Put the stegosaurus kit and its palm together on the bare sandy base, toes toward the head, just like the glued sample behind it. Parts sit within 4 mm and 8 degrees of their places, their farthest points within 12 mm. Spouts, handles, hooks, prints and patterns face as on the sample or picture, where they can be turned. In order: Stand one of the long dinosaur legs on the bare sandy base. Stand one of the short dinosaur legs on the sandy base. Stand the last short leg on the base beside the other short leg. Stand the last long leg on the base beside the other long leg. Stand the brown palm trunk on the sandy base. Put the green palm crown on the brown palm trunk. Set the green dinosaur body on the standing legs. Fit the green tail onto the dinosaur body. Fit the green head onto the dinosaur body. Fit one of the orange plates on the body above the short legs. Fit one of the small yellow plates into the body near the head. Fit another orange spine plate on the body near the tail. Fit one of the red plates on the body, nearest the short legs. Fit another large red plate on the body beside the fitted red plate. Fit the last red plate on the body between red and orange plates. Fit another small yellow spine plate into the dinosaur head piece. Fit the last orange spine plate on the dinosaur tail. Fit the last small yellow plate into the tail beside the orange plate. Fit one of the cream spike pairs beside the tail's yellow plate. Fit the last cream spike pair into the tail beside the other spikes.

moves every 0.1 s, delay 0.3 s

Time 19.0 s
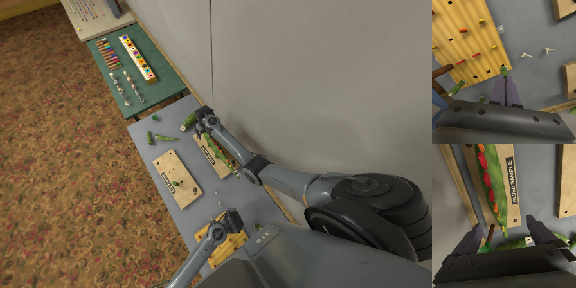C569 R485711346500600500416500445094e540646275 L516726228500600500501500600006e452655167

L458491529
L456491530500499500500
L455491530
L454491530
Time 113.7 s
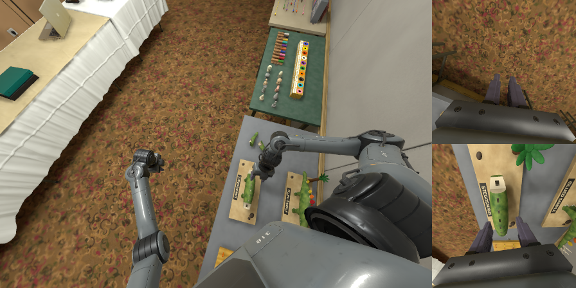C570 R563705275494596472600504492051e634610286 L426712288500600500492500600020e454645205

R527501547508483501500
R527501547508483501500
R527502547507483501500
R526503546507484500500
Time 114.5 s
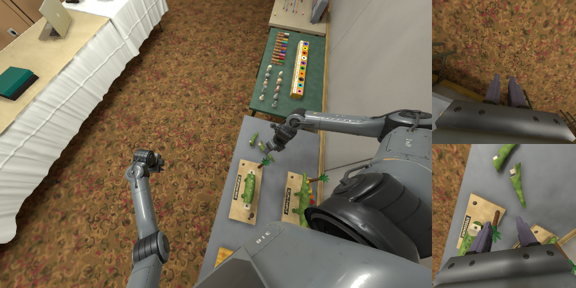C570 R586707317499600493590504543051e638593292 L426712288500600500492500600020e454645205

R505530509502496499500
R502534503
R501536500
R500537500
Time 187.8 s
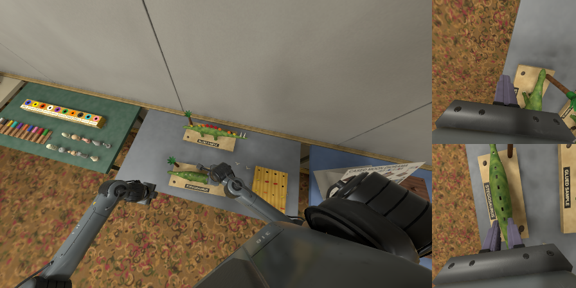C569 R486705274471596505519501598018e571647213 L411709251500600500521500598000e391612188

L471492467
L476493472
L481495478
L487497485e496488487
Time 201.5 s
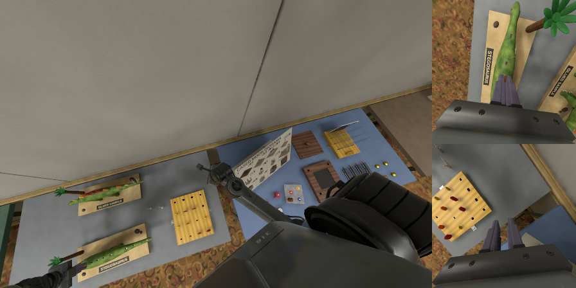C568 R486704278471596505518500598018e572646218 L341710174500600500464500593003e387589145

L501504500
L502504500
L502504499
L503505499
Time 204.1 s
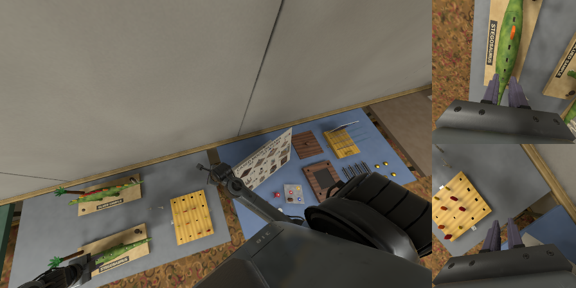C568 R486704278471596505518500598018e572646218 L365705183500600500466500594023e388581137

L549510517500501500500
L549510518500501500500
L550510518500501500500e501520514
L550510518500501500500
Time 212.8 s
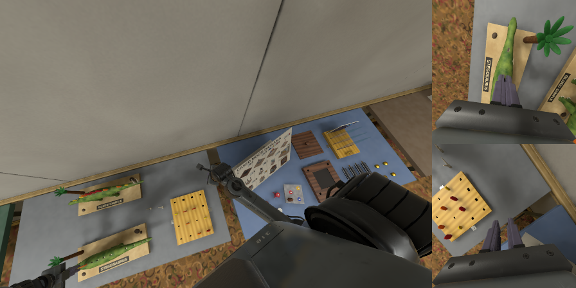C568 R486704278471596505518500598018e572646218 L333712171500600500465500594003e387593150

L501504500
L502504500
L502504500
L501503500
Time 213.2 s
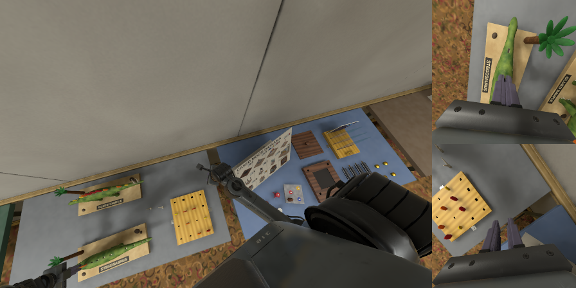C568 R486704278471596505518500598018e572646218 L333713171500600500464500593003e387595151

hold
hold
hold
L501501500
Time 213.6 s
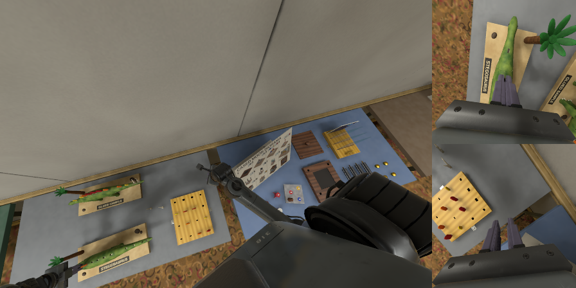C568 R486704278471596505518500598018e572646218 L333715171499600500464500593003e387596152

L501502500
L501503500
L501503500
L502503500
L502504500
hold
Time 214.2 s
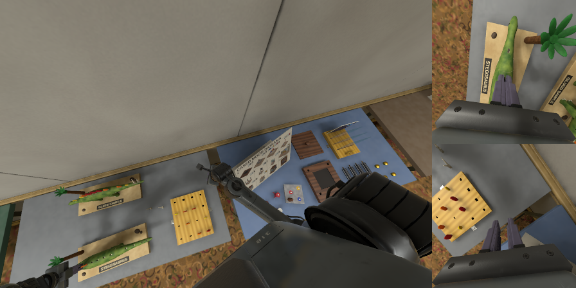C568 R486704278471596505518500598018e572646218 L333715171499600500464500593003e387596152

hold
L502503500
L502502500500500500514
L501501500
L500500500
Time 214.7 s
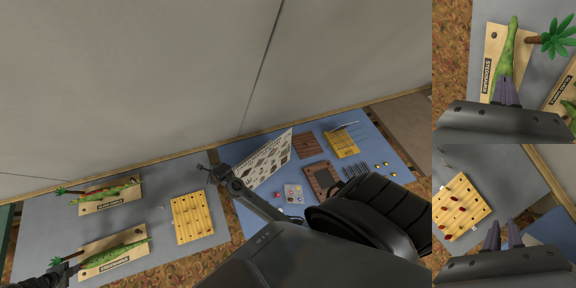C568 R486704278471595505518500598018e572646218 L333715171500600500464500593003e387597153

hold
L500499500
L500497500
L499493500
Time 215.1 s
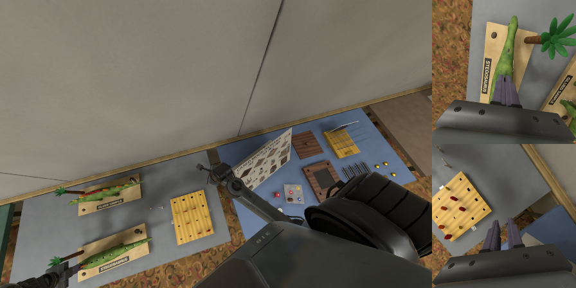C568 R486704278471596505518500598018e572646218 L333715171500600500464500593010e387596153

L500488500
L500482500500500500506
L500479500
L500477501
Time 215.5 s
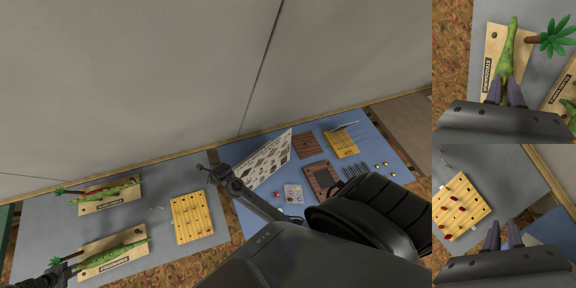C568 R486704278471596505518500598018e572646218 L333713171500600500464500593017e387595152

L506480503
L514485504
L524492507
L532497511500501500500
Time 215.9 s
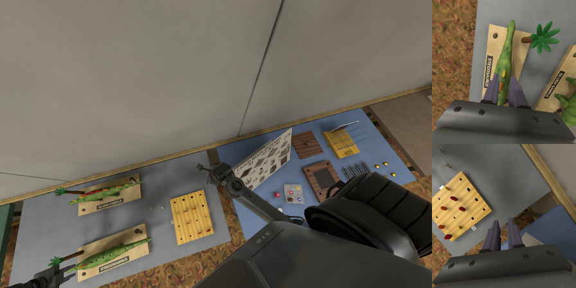C568 R486704278471596505518500598018e572646218 L334704171499600500464500593023e386589146

L541504515
L548509517
L551511517
L551511517500501499500
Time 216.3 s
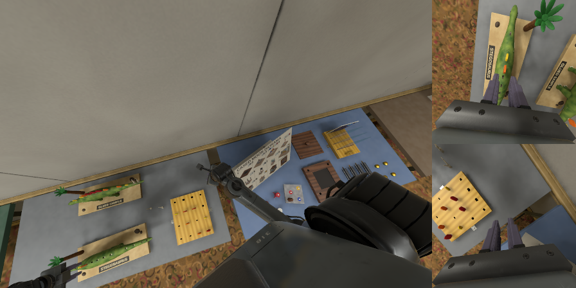C568 R486704278471596505518501598018e572646218 L346701176499600500465500594023e387582140

L551511518
L551511518
L551511518500501500500
L551511518
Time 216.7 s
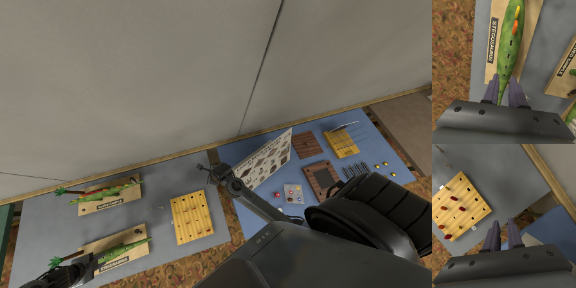C568 R486704278471596505518500598018e572646218 L368706183500600500466500594023e388581137

L551511518
L551511517e500518512
L551511518501501500500
L550510519
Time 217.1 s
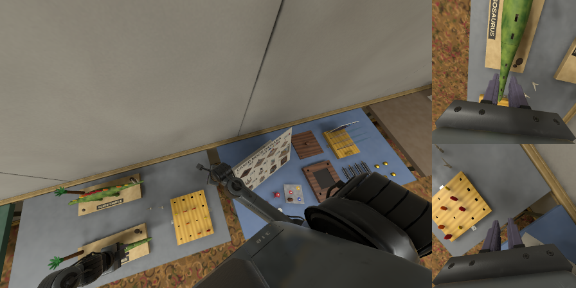C568 R486704278471596505518500598018e572646218 L390710192500600500467500594023e389586139

L552511517500501499500
L552511517
L551511517
L551511518500501500500
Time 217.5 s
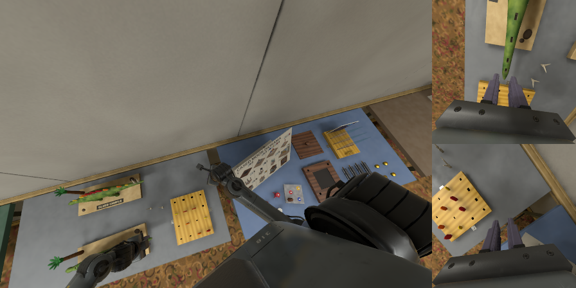C568 R486704278471596505518500598018e572646218 L413715200500600500468499595023e390596144

L549511517
L547512517
L540514514e516528523
L532516511500501500500
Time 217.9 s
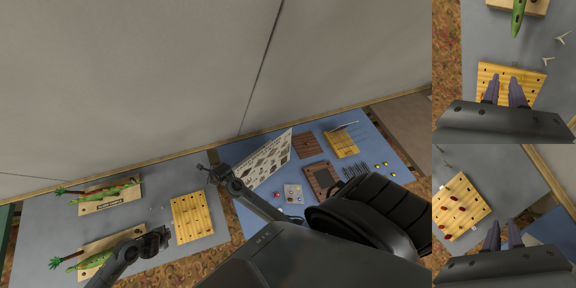C568 R486704278471596505518500598018e572646218 L436720208500600500469500595023e394610153

L520519508
L512521503
L506520501
L501518501
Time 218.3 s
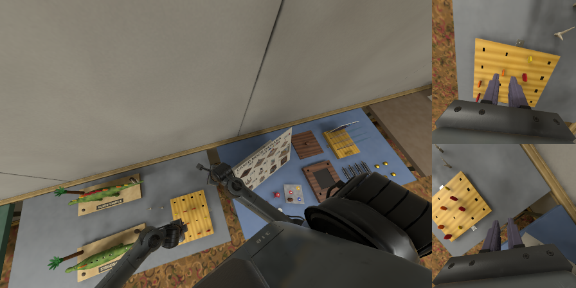C568 R486704278471596505518500598018e572646219 L452726214500600500470500595023e401622163

L500513500
L500508500
L500504500
hold
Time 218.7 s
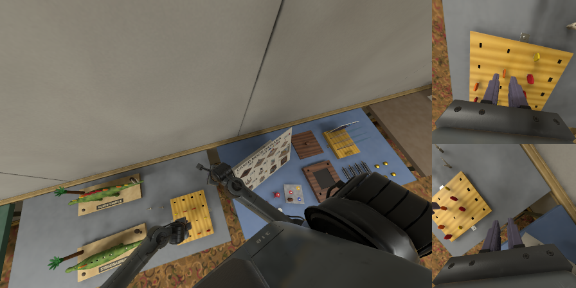C568 R486704278471596505518500598018e572646218 L454735214500600500470500595023e405627166

hold
L500502500
L500505500
L500510500
L499514500
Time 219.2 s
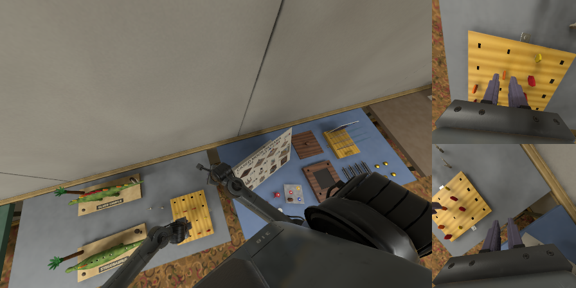C568 R486704278471596505518500598018e572646218 L454737214500600500470500595023e405628166

L499513500
L500511500
L500508500
L500505500
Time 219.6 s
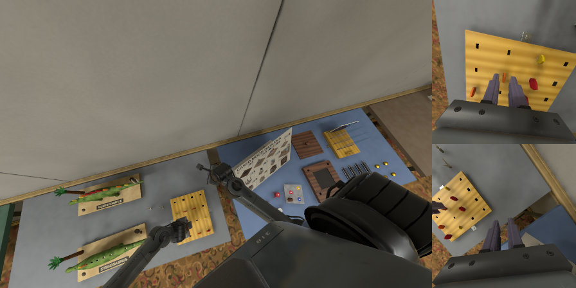C568 R486704278471596505518500598018e572646218 L454741214500600500470500595023e407629167

hold
hold
L500500500500500500477
hold
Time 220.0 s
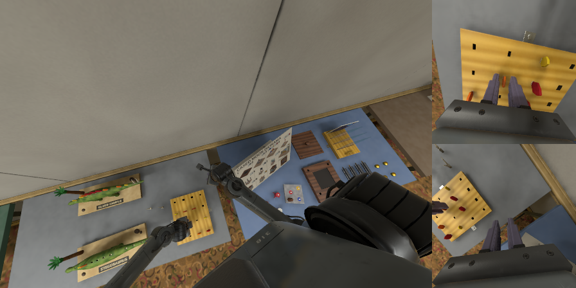C568 R486704278471596505518500598018e572646218 L454744214500600500470500595023e408630168

hold
hold
hold
hold
hold
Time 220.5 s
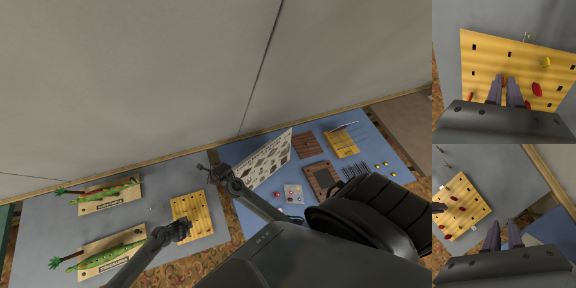C568 R486704278471596505518500598018e572646218 L454745214500600500470500595007e408630168

hold
L500498500
L500494500
L500489500
L499484501
L500475501
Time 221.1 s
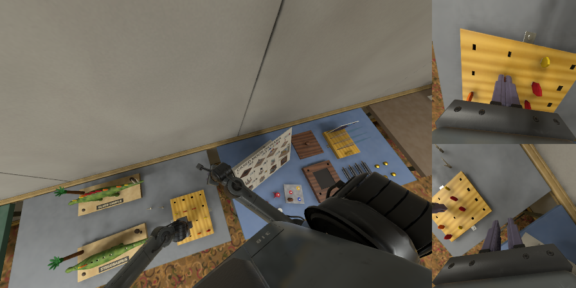C568 R486704278471596505518500598018e572646218 L454744214500600500470500595003e408630168

L500466500
L497461499e488486495
L494460497e487485496
L487465496
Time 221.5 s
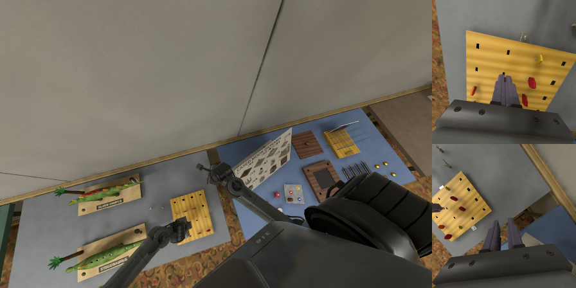C568 R486704278471596505518500598018e572646218 L454737215500600500470500595003e406628166

L479472492
L469479489499499500500
L461486487
L455490485
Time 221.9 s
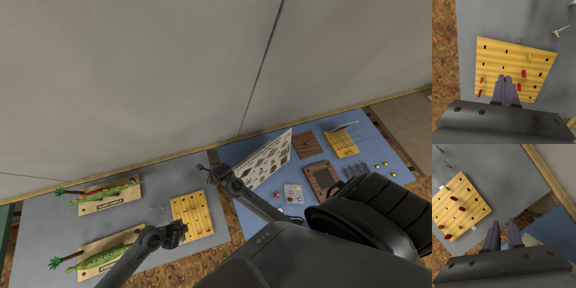C568 R486704278471596505518500598018e572646218 L451720213500600501470499595003e400621162

L452493483500499500500
L451494483
L451494483
L450494483501499500500
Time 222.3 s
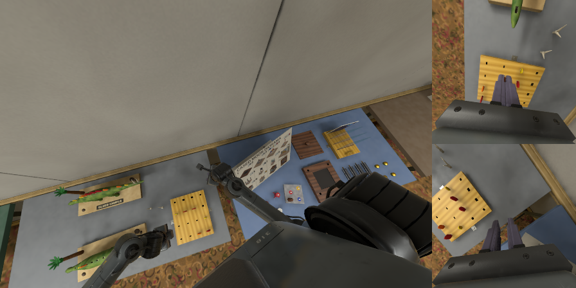C568 R486704278471596505518500598018e572646218 L434713208500600500469500595003e393609153

L451494483
L451494482500499500500
L451494483
L451494483500499500500
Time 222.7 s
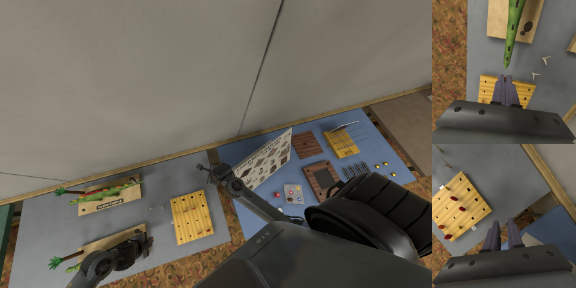C568 R486704278471596505518500598018e572646218 L413710200500600500468500595003e390595144

L451494483
L453494484
L457495485500499501500
L465498488
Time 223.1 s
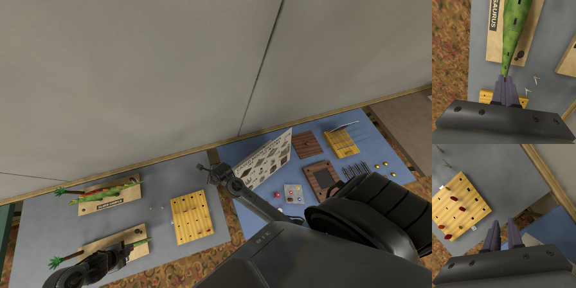C568 R486704278471596505518500598018e572646218 L391707192500600500466500594003e389585138

L473500491
L482503494
L490505496
L497505498
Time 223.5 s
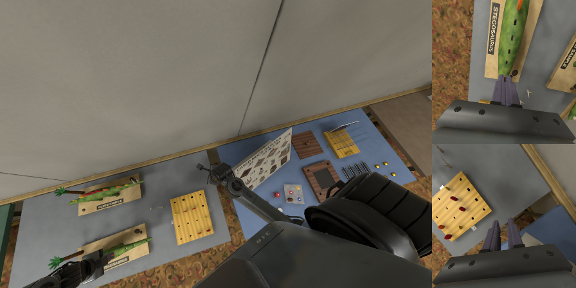C568 R486704278471596505518500598018e572646218 L372705185500600500465500594003e389581136

L500505500
L500504501
L500502500
hold
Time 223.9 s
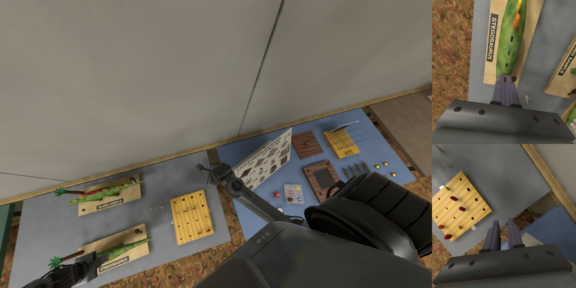C568 R486704278471596505518500598018e572646218 L367707183499600500465500594003e389582137

hold
hold
hold
hold
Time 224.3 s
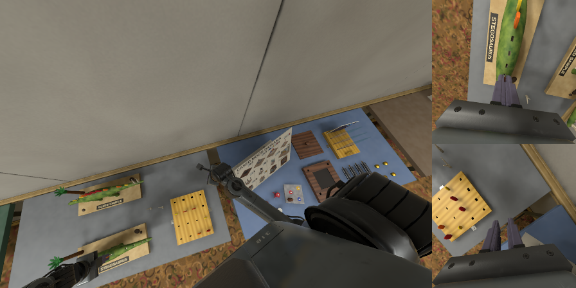C568 R486704278471596505518500598018e572646218 L367708183499600500465500594003e389583137

hold
L500501501500499497500
L501502501501499495500
L501502501502500495500
L501502500502500495500
hold
L500501501500500499500
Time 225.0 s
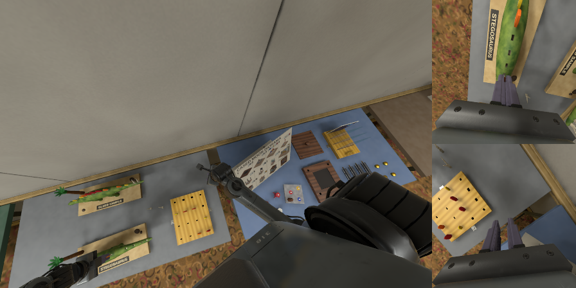C568 R486704278471596505518500598018e572646218 L367709184504600501465500594003e389584138

hold
hold
hold
hold
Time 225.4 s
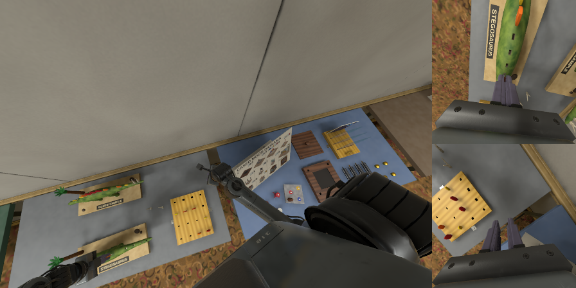C568 R486704278471596505518500598018e572646218 L367709184508600503465500594003e388585139

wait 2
L500499500501500499500
hold
L500502500
L501504500500500499500
L501504500
L500503500
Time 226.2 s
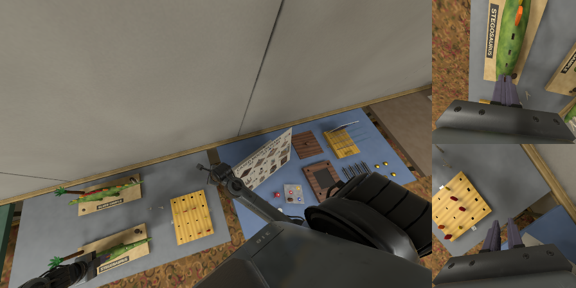C568 R486704278471596505518500598018e572646218 L367709184509600503465500594003e388585139

L500504499
L500505499
hold
hold
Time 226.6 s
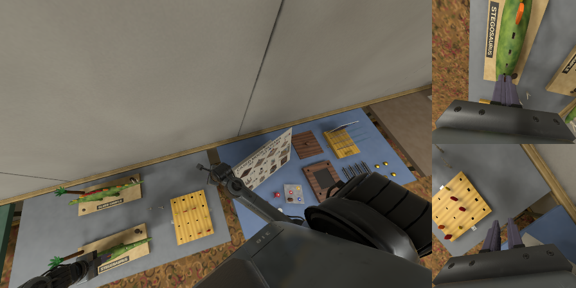C568 R486704278471596505518500598018e572646218 L367710184510599504465500594003e388586139

L499503499
L498501499
hold
hold
L500502499
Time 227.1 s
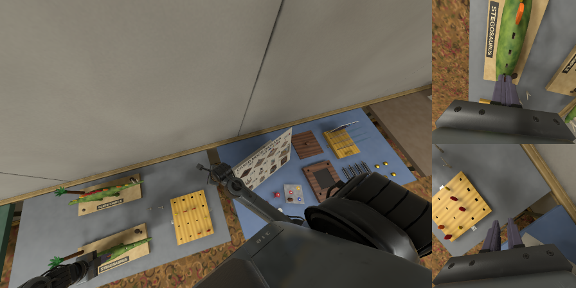C568 R486704278471596505518500598018e572646218 L367710184510599504465500594003e388586139

L501503499
L503506499
L505509498499500500500
hold
hold
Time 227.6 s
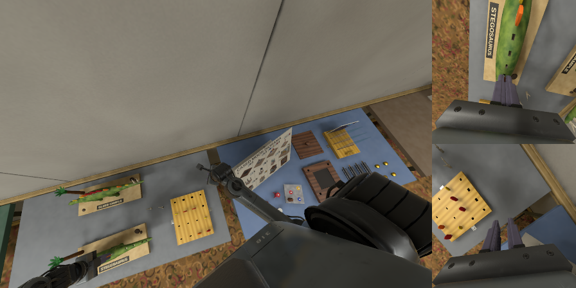C568 R486704278471596505518500598018e572646218 L367710184510599504465500594003e389586139

hold
L504506498
L503503499
L502499500
L501496500500500500500
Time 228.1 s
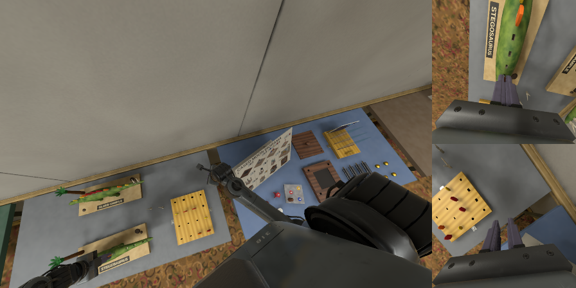C568 R486704278471595505518500598018e572646218 L367710184510599504464500593003e389586139

L500496501
hold
hold
hold
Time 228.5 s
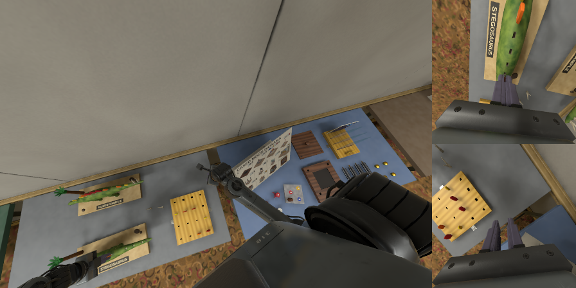C568 R486704278471596505518500598018e572646218 L368709184509599503465500594003e388585139

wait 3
L500501500501501499500
L500502500501501498500
L500503499501500498500
L500504500
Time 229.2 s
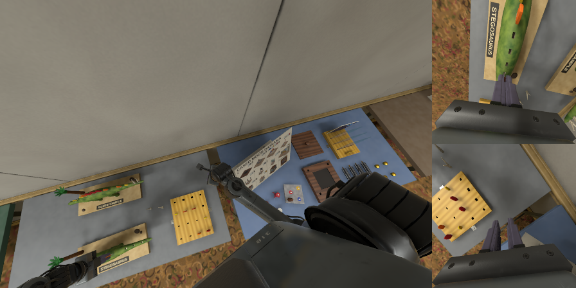C568 R486704278471596505518500598018e572646218 L368709184510599503465500593003e388585139

L501504500
L501504500
hold
hold
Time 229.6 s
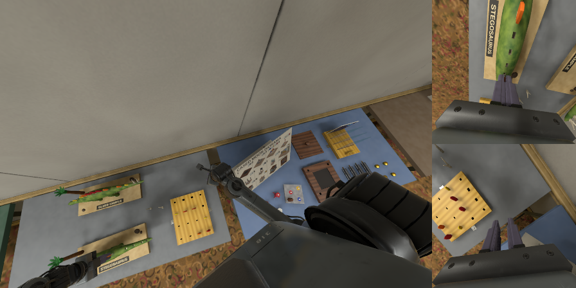C568 R486704278471596505518500598018e572646218 L368710184512599505465500594003e388586139

L503503500
L505503501
L506505501
L506508500
L506508499499501499500
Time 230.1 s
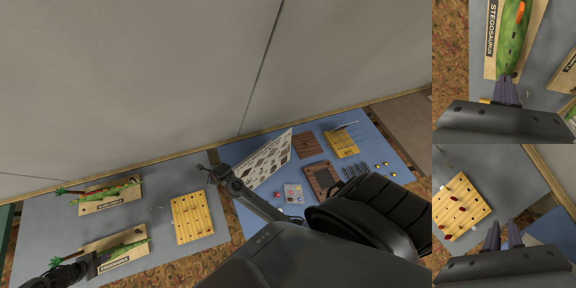C568 R486704278471596505518500598018e572646218 L368710184512599505465500594003e389586139

hold
hold
L505508499500500499500
hold
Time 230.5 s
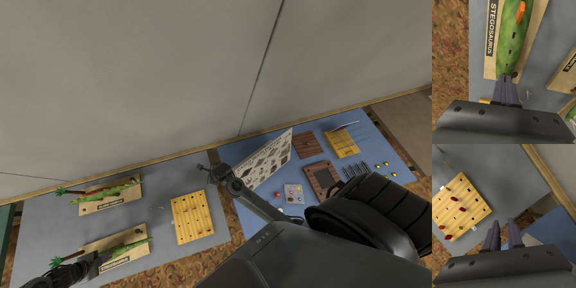C568 R486704278471595505518500598018e572646218 L368710184512599504465500594003e389586139

hold
L504506499
L503504500
L501502500500500500500
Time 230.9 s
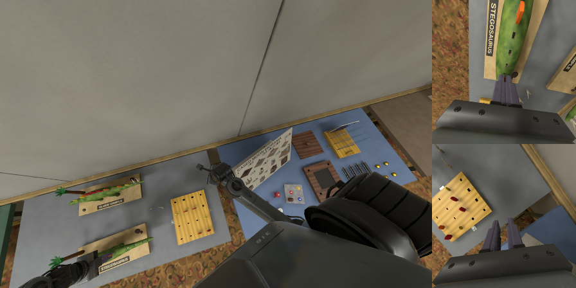C568 R486704278471595505518500598018e572646218 L368710184512599505465500594003e389586139

L500500500
hold
hold
L500499500
